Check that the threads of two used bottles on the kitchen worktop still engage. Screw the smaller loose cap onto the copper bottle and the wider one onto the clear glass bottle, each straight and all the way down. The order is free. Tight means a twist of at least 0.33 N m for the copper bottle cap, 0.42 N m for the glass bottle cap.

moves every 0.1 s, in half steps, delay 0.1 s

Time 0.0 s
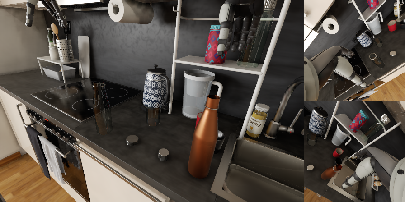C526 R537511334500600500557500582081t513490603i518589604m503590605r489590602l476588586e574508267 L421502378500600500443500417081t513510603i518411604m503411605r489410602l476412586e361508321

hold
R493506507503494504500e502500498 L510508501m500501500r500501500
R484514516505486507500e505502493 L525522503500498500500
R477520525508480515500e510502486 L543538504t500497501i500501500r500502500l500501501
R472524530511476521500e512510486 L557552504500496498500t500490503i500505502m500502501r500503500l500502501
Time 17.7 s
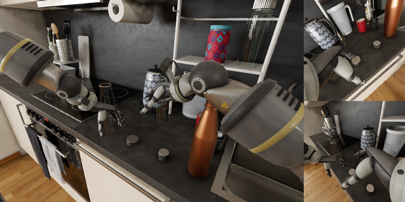C526 R496553351428569509513500599081t513490603i518589604m503590605r489590602l476588586e573554268 L467585364520596478428499430070t513502605i517421607m503419605r490419602l477419589e384494337

L554524551525510521500t500499500i500494498m500502500r500501500
L546534542523508517500t500503499i500497498m500501500
L536542527516506512500t500507499i500496498
L520542515509504507500
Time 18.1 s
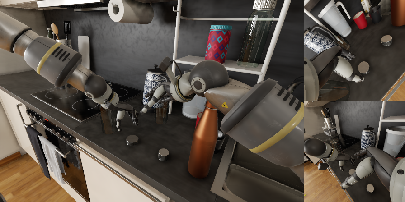C526 R496553351428569509513500599081t513490603i518589604m503590605r489590602l476588586e572554268 L478590375503600495423500436064t513497605i517420607m504421605r490420602l477419589e398499347

L509532507505502503500i500497498
L502518502t500501500i500497498
Lt500496500i500494498m500501500l499498499
L498502500t500491501i500497499m500502500
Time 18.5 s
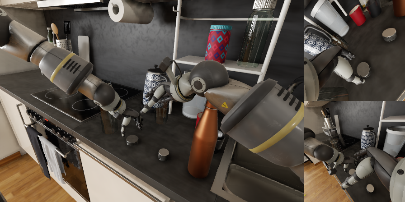C526 R496553351428569509513500599081t513490603i518589604m503590605r489590602l476588586e573554268 L481597377500600500422500437067t513501604i517421607m504421605r490420602l477419589e403504351

Lt500501500i500494498m500499500l499500500
Lt500503500i500498499m500499500r500501500
L500506500i500497498m499500500l500501500
L500516500t500501500i500498499m500502500r500502500l500501501
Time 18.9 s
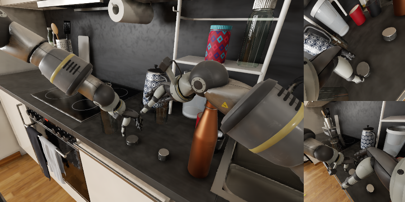C526 R496553351428569509513500599081t513490603i518589604m503590605r489590602l476588586e573554268 L481597377500600500422500437066t513498605i517420607m504421605r490420602l476418589e402505351

L500528500t500498500i500501498m500503500r500503500l501503502
L498536500t500499500i500500499m500501500r500502500
L498534500t500486500i501500500m500503500
L500528500t500499500i501496499m500502500r500502500
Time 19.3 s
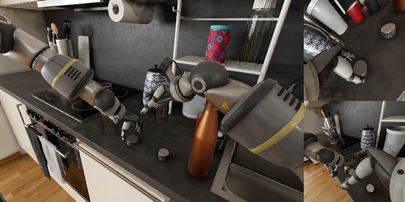C526 R496553351428569509513500599081t513490603i518589604m503590605r489590602l476588586e572554268 L481603377500600500422500437064t513498605i517422606m503423605r490423602l477421590e403509352

L500520500t500499500i500500499m500502500l499501500
L500514500i500503499
hold
Lt500501500i500504500
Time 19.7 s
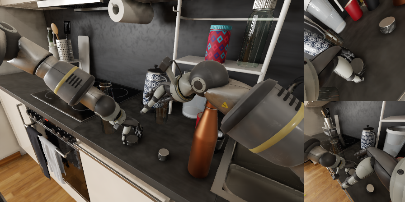C526 R496553351428569509513500599081t513490603i518589604m503590605r489590602l476588586e572554268 L481607377500600500422500437060t513495605i518421606m503425605r490424602l477425592e403513353

Lt500497500i500501500m500502500r500503500l500499500
Lt500502500i500499500m500501500r500501500l499500500
Lt500498500i500502500m500504500r500503500l500502500
Lt500496500i500506500m500505500r500505500l500503500
Lt500491500i500510500m500505500l500503500
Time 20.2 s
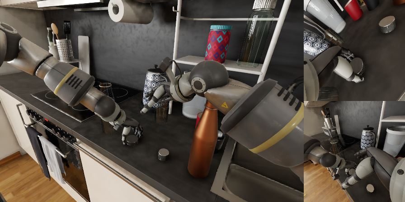C526 R496553351428569509513500599081t513490603i518589604m503590605r489590602l476588586e572554268 L481608377500600500422500437056t513495605i518424606m503428605r490427602l477428592e403513353

Lt500492500i500510500m500505500r500505500l500503500
Lt500497500i500504500m500505500r500505500l500503500
Lt500494499i500503500m500502500r500505500l500504500
Lt502477495i500511498m500505499
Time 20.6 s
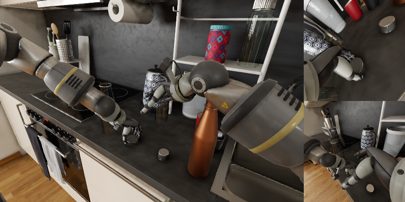C526 R496553351428569509513500599081t513490603i518589604m503590605r489590602l476588586e572554268 L481608377500600500422500437045t512490605i518432606m503432605r490433602l477431592e403513353

Lt504462487i499519496m500509497
Lt504460485i499522495m500511497
Lt503462486i499525494m501515496r500501500l500501500
Lt502467489i500525495m501515497r500504500l500504500
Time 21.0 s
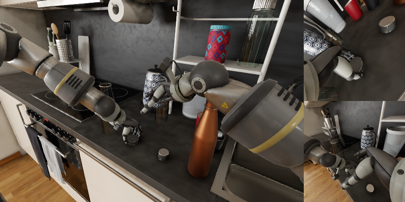C526 R496553351428569509513500599081t513490603i518589604m503590605r489590602l476588586e572554268 L481608377500600500422500437042t513485604i518430605m503431605r490436602l477434592e403513353

Lt502471491i500521496m501514497
Lt502476493i499517497m501510498
Lt501481496i499515498
L500488500t503469490i499522496m501513497
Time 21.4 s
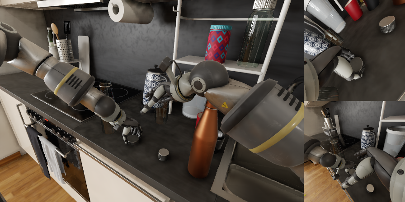C526 R496553351428569509513500599081t513490603i518589604m503590605r489590602l476588586e572554268 L481608377500600500422500437042t513486604i518431605m503432605r490439602l477438592e403513353

L500470500t504460484i499526494m500515496
L500446500500496500500
L500428500500494500500t504459483i499528493m500517496r500502500l500502500
L502412500500488500500i499528493
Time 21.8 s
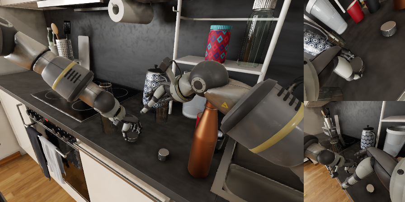C526 R496553351428569509513500599081t513490603i518589604m503590605r489590602l476588586e572554268 L481599377500600500424500436041t513486604i518431605m503432605r490439602l477438592e401505351

L504400497500482500500
L504396497500476502500t504459483r500506499
L502396498500472502500
L502400498500468500500
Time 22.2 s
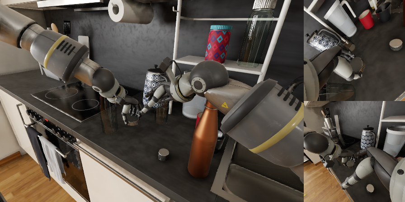C526 R496553351428569509513500599081t513490603i518589604m503590605r489590602l476588586e573554268 L481581377500600500432500427041t513486604i518432605m503433605r490441602l477439592e400494346

L500406500500464500500r500501499
R492502497499500504500 L496416503500462500500t503466489i498522496m501513497
R479506495499498510500 L491424505500462500500t502470491i498520496m501512497
R465514493503498518500 L485432510500462500500r501502500e494484485
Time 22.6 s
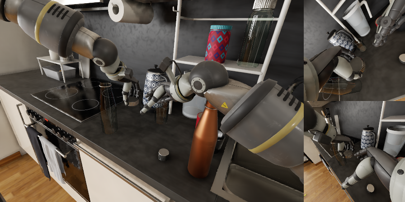C526 R495553351426567509512500599081t513490603i518589604m503590605r489590602l476588586e572555268 L481559377500600500456500410041t513486604i518432605m503433605r489442602l477439592e400481337

R452520493503498524500 L480440513500462500500
R441532498502498528500 L474452518498462502500t502468490i500521496m501513497
R436542503503498532500 L473458520500464502500t502469491
R440556519505502534500 L469466523500462500500
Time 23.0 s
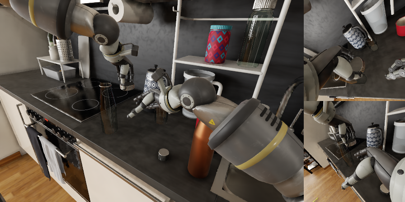C526 R485557350417555509511500599081t513490603i518589604m503590605r489590602l476588586e568563268 L477547380500600500480500402042t513487604i517432605m503433605r490442602l477439592e399479335

R447566538505506532500 L463470526500462500500e492504499
R457568555504510530500 L460476528500462500500e489514506
R467564565504514528500 L456484531500462500500e494506503
R478552572504518528500 L453490535500464502500e498500500
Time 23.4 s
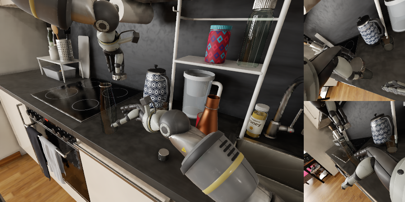C526 R473569357407534513514500599081t513490603i518589604m503590605r489590602l476588586e556579268 L469541385500600500508500400042t513487605i518432605m503433605r490442602l477439592e398478334

R487540575506522527500 L447500538500464502500
R493534578506524525500 L449512538500468500500
R497528579505524523500 L456518535500474500500
R496518573507522519500 L469520523500482502500
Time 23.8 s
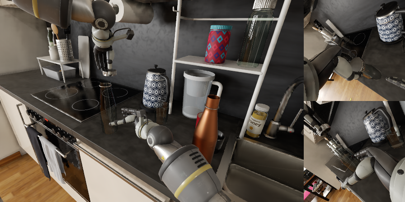C526 R470578374405514528528500596081t513490603i518589604m503590605r489590602l476588586e541586271 L459541393500600500534500406042t513487605i518432605m503433605r490442602l477439592e397479335

R495514563506518515500e450494531 L482518513500488502500
R493508548504514512500e466488529 L491514507
R493506533503508506500e475490522
R492502517e481494511
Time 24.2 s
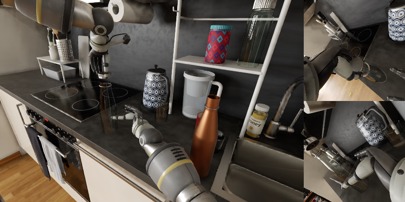C526 R469581388409501541541500591081t513490603i518589604m503590605r489590602l476588586e530585278 L454545397499600500543500410042t513487605i518432605m503433605r490442602l477439592e397481336

R497500507500502500500e490498503
hold
hold
hold
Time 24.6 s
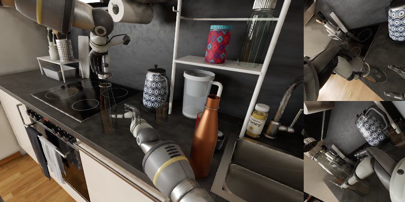C526 R468581390409500542542500591081t513490603i518589604m503590605r489590602l476588586e529585279 L454545397499600500543500410042t513487605i518432605m503433605r490442602l477439592e397481336

hold
R489498506
R473500512
R458500520
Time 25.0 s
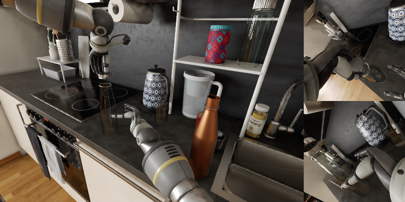C526 R467581391409500542542500591081t513490603i518589604m503590605r489590602l476588586e526584280 L454545397499600500543500409042t513487605i518432605m503433605r490442602l477439592e397481336

R449500524
R449498524
R454502521 Lt501468491
R466500515
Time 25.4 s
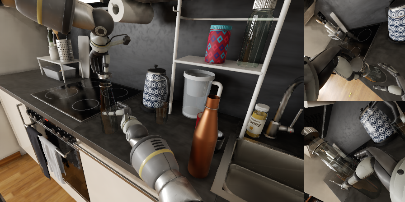C526 R457581395409500542542500591081t513490603i518589604m503590605r489590602l476588586e519581284 L454545397499600500542500409042t513487605i518432605m503433605r490442602l477439592e397481336

R477500509
R491500505
hold
hold
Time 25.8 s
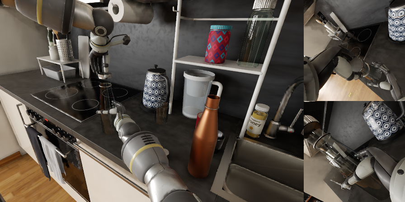C526 R452581397409500542542500591081t513490603i518589604m503590605r489590602l476588586e514579287 L454545397499600500542500409042t512487605i518433605m503433605r490442602l477439592e397481336

R500500500t500502501i500498501m500498500r500498500l500499501
Rt500505501i500495501m500495500r500495500l500496502
Rt500508501i500492501m500492500r500492500l500494503
Rt500510501i500490500m500490500r500490500l500493504
Rt500511500i500490500m500489500r500489500
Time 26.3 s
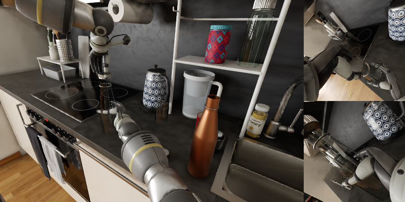C526 R452581398409500542542500591075t513495604i518582606m503583605r490583602l476583588e514579287 L454545397499600500542500409042t512487605i518433605m503433605r490442602l477439592e397481336

Rt500499500i500490500m500489500r500489500l501494503
Rt500516501i500495501m500499500r500497500l501499500
Rt501535498i500489501m500498500r500497500l500499501
R500502500t503550492i499483500m500495500
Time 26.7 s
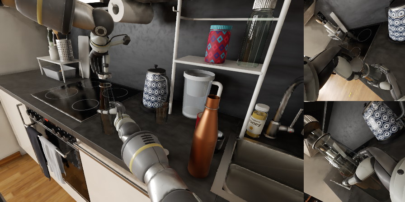C526 R452581398409500542542500591064t514500605i518577606m503576605r489576602l477580590e514579287 L454545397499600500542500409042t512487605i518433605m503433605r490442602l477439592e397481336

R500508498t502545492i499479499m500491499r500494500l500498501
R500514498t501544490i500475498m500487498
R500514498
Ri499475498l499497501 Lt503467490
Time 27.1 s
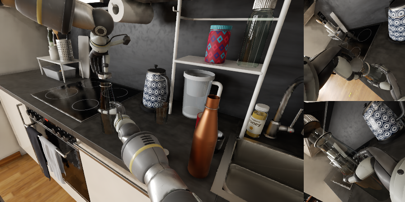C526 R452581397409500542542499591061t515503605i518576605m504576605r490577602l477581590e514578287 L454544396499600500542500409042t512487605i518433605m503433605r490442602l477439592e397481336

Rm500488499r500493500
hold
Rt499544490i499477498m500489499l498496502
L498506500
L498512498
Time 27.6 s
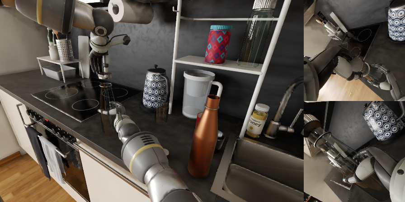C526 R452582397409500542542498591061t515502604i518576605m504575605r490576602l477580590e514579287 L454545396499600500542500409042t512487605i518433605m503433605r490442602l477439592e397481336

L498516500500500498500
L500514502
L501512504
Rt497544490r501493500l499497501 L503508504
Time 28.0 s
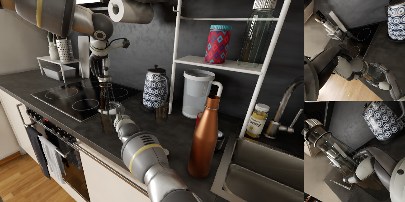C526 R452582397409500542542498591061t515503604i518576605m504576605r490576602l477580590e514579287 L454548396500600500542500409042t512487605i518433605m503433605r490442602l477439592e397482337

L502504502
L500502498
L497502496
L496502499
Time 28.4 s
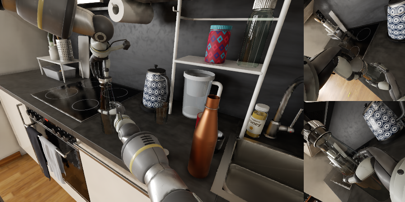C526 R452582397409500542542498591061t515502604i518576605m504575605r491576602l477581590e514579287 L454549396500600500543500409042t512487605i518433605m503433605r490442602l477439592e397482337

L496502503
L499502506
L501506504
L502508502
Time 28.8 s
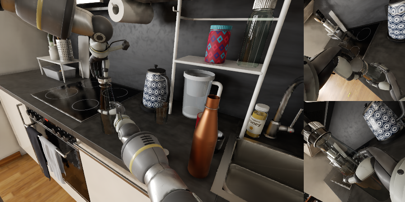C526 R452582397409500542542498591061t515502604i518576605m504575605r491576602l477581590e514579287 L454549396500600500543500409042t512487605i518433605m503433605r490442602l477439592e397482337

L502510500
L500512502
Rt496544490r500494500l500496501
hold
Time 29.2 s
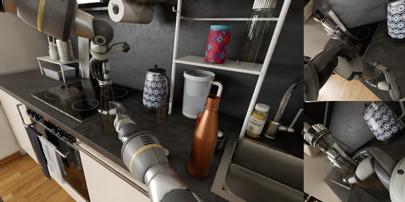C526 R452582397409500542542498591061t515502604i518576605m504575605r490576602l477580590e514579287 L454551396500600500542500409042t512487605i518433605m503433605r490442602l477439592e397483337

Lt504464488i499522495m501514496r500502499
Lt505460485i499524494m501515495
L500504500500504500500t505456482i499526493m501516495r500503499
L500504500500524500500r500504499
L500504502500548500500
L498504502498572500500t504457482r500502500
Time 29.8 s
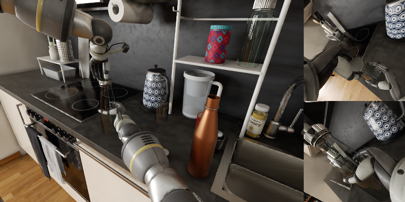C526 R452582397409500542542499591061t515502604i518575605m504575605r490576602l478581589e514579287 L454551396500600500536500407041t514487605i518433605m503434605r490443602l477439592e395484337

R500512500 L498504500498588500500t503458483r500501500
L498504500500594500500
Rt495543491m501490499l498497501 L500504502500594500500t502460485i499525494m501515496r501500500
L500504502500590500500
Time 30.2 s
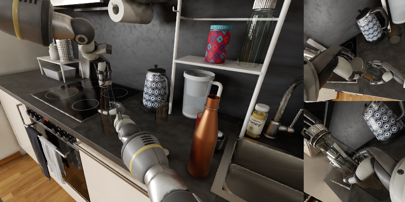C526 R452582397409500542542499591061t514502604i519575605m504575605r490576602l478581589e514579287 L454551396500600500469500405041t514487605i518433605m503434605r489443602l477439592e377497334

L500504502500586498500
L498504502500584498500e485550508
L501504504500584500500t502461486i499524494m501514496r500502499e499548518
L501502504500586500500e509538523
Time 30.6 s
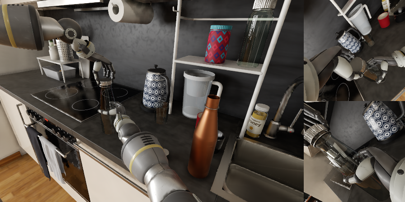C526 R452582397409500542542499591061t514502604i519575605m505575605r490576602l477581590e514579287 L453551396500600500424500435041t513487605i518433605m504434605r490442602l477439592e374505334

L498502502498590500500
L498502502498590500500t502463487i499523495r500502500
L502502502500590500500t501466489i499521495m501513496
L502502502500586498500t500472492i499518497m501511497r500501500
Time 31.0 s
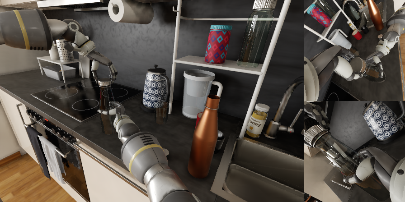C526 R452582397409500542542499591061t514502604i519575605m505575605r490576602l477581589e514579287 L453551396499600500400499494041t513487605i518433605m504434605r490442602l477439592e379509340

L500502502500574500500t500471492r500500499
Rt496544490 L500502502500556500500t500480496i499512498m500508498r500499500
L500502502500530500500t500495500i500503500m500502500r500501500
Lt501500500i500499500m500499500r500500501
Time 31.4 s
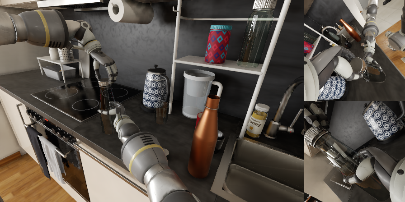C526 R452582397409500542542499591061t514502604i519575605m505575605r490576602l477581589e514579287 L454551396500600500413500549042t513488605i517432605m503434605r490442602l477439592e391507347

Ll500499500
L500502502t499500500i500499500r500499500l500498500
Lt499500500i500499500m500499500r500498500
Lt499503500i500497500m500496500r500496500l500496500
Lt499507499i500493500m500492500r500490500l500490500
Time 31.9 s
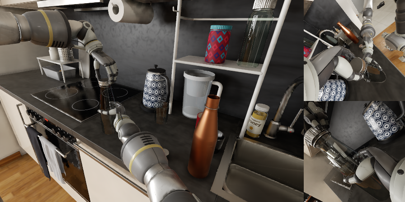C526 R452582397409500542542499591061t514502604i519575605m505575605r490576602l477581590e514579287 L454551396500600500413500550047t514490605i518430605m503432605r489441602l477438592e392507347

Rt496543491i499478499m499490499l499498501 Lt499508499i500493500r500488500l500488500
Lt499504500i500496500m500496500r500489500
L500500502500490500500t500502500i500498500m500498500r500492500
L500500500500458500500l500497499
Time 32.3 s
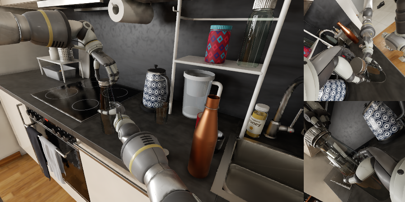C526 R452581397409500542542499591061t514502604i519576605m504575605r490576602l477581589e514579287 L454551396500600500413500549061t513497604i518423606m503424605r489428602l477425592e391507347

Rt496544490i499477498m500489498l499499501 L498502500500428500500i500501500m500501500
L498502500500410500500t500499500i500502500m500501500
L500500500500404500500
L502500500500406500500
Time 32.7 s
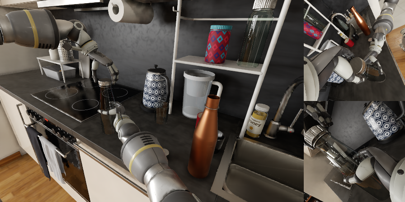C526 R452581397409500542542499591061t513502604i519575605m504575605r490576602l477582589e514579287 L453551396499600500400499506061t513497604i518424606m503424605r489425602l477423591e381508341

L502500500500410498500
L502500502500414498500
Rt497543491i499478499m500490499 L502500502500416500500e492484487
L500502502500414500500
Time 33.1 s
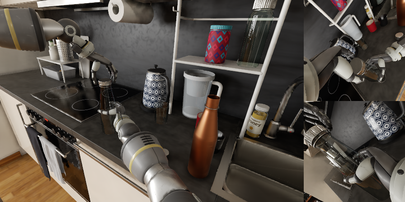C526 R452581397409500542542499591061t513502604i519575605m504575605r490576602l477582589e514579287 L454551396500600500422500437059t513496604i518425606m503425605r489425602l477423591e373507334

L500502502500410500500
L501500504500408500500
Rt497544490i498477498m500489498 L503500504500404500500e557438516
L503502504500400500500t500498500m500501500r500501500l500502501
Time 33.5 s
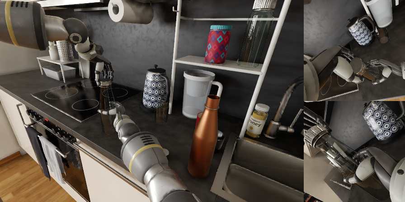C526 R452581397409500542542499591061t513502604i519576605m504576605r490576602l477582589e514579287 L454551396500600500469500405059t513496604i518425606m503425605r489425602l477423591e378499335

L503502504500406500500t500497500
L500500502500420500500t500491500i500503500m500502500
L500500502502452500500t500499500i500502500r500501500
Rt497543491
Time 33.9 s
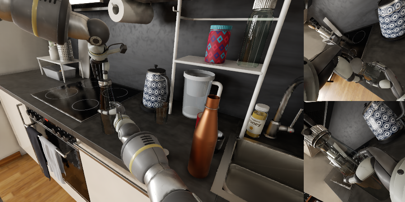C526 R452581397409500542542499591061t513502604i518576605m504576605r490576602l477582589e514579287 L454551396499600500535500406055t513493604i518425606m503426605r489426602l477425592e393487339

L500502502500498498500
Lt500498500m500501500r500501500l499501500
Lt500494500i500504500m500505500r500504500l499504500
Lt500490500i500507500m500508500r500508500l500507500
